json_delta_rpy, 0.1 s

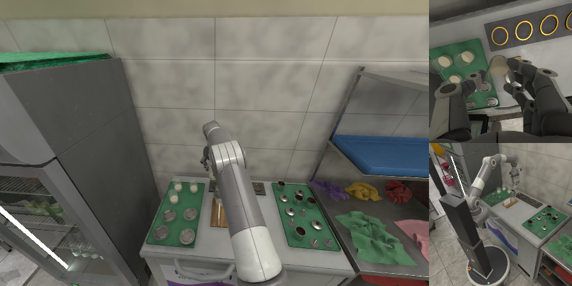R 767 -7 229, -1 -2 -100, -51 -86 2, 52, tips 0 -40 175, 30 21 178, 0 35 178, -30 19 178. Base. Camera 28 139 901, 83 -17 -54, -20 -98 0

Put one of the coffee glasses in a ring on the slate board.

{"arm": {"position": {"x": 2.3, "y": -23.3, "z": -6.0}, "grip": 0.25}}
